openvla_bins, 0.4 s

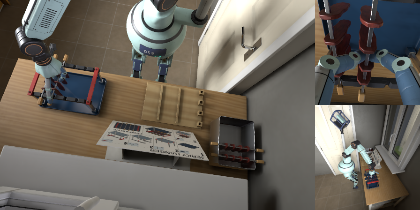R -442 -112 858, -12 38 92, 84 53 -11, 71, tips 0 -11 147, 7 5 147, -97 56 127. Base. Camera 993, 10 -30 -95

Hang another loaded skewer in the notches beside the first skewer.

127 130 136 128 128 128 101 128 128 128 128 128 128 128 128 128 128 128 128
